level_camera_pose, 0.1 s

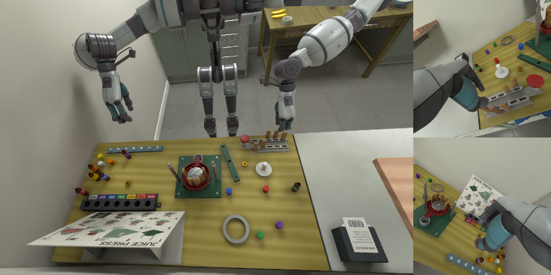R -395 539 514, 0 100 -3, -2 -3 -100, 41, tips 21 27 153, 34 89 154, 9 88 155. L 253 738 537, -1 100 -1, -9 1 100, 8, tips 22 -38 153, 24 -78 155, 9 -55 93. Base. Camera 899, -10 82 56, 99 13 0
R401635378500600497498497400041t500500500i500500500m500500500 L563684384499600499491501600008t500500500i500500500m500500500 B500500500

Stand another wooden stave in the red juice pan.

L573688386500600499490501600007i500501500
